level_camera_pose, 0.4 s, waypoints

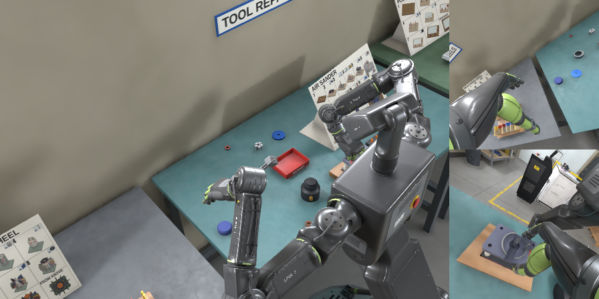R 386 1314 1270, 17 98 8, 61 -4 -79, 70, tips 15 8 125, 23 94 128, 6 92 125, -10 43 56, -22 42 51. L -82 1018 825, 0 100 0, 72 0 -69, 96, tips 15 12 123, 21 -106 124, 4 -106 125, -13 -107 122, -28 -104 102. Base. Camera 2266, -7 69 72, 100 10 0
R596828567517598508561496421070t500500500i500500500m500500500r500500500l500500500 L480755456500600500572500431096t500500500i500500500m500500500r500500500l500500500 B500500500

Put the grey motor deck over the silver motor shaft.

R597831567517598508561496421055t501529496i500494501m500482498l501500500
